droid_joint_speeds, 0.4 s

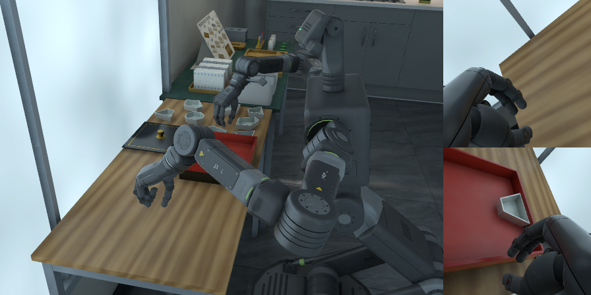R joints 85 79 -69 129 93 -58 -3, 407 -228 114, 2 2 -100, 61 79 3, 21, tips 15 29 125, 24 65 126, 7 65 126, -10 41 66, -22 40 58. L joints 131 84 -107 120 77 -70 38, 466 373 166, 0 0 -100, -100 0 0, 23, tips 16 -28 125, 24 -66 125, 6 -66 125, -10 -41 66, -21 -39 59. Torso joints 175. Base. Camera 146 1173 797, 17 -86 -49, -98 -21 2

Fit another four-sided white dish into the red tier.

[-0.23, 0.37, -0.12, 0.11, -0.20, 0.08, 0.05, 0.78, 0.000, 0.000, 0.000, 0.000, 0.000, 0.000, 0.000, 0.000, 0.000, 0.000, 0.000, 0.000, 0.002, -0.002, 0.002, 0.00, 0.00, 0.00, 0.00, 0.00, 0.00, 0.00, 0.76, 0.000, 0.000, 0.000, 0.000, 0.000, 0.000, 0.000, 0.000, 0.000, 0.000, 0.000, 0.000, 0.000, 0.000, 0.000, 0.000, 0.000, 0.000, 0.000]
